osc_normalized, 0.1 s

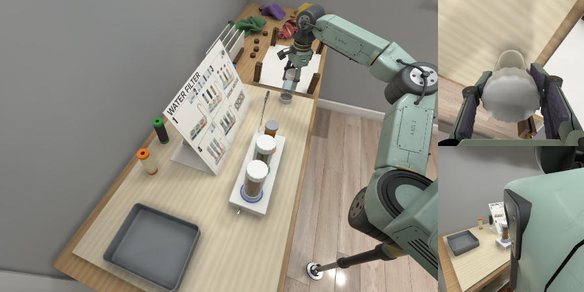R 764 -259 119, 0 0 -100, 90 -43 0, 57. Base. Camera 299 396 685, 50 -31 -81, -55 -84 -2

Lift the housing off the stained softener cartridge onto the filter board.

[0.000, 0.000, 0.000, 0.000, 0.000, 0.000, -0.20, 0.000, 0.000, 0.000]
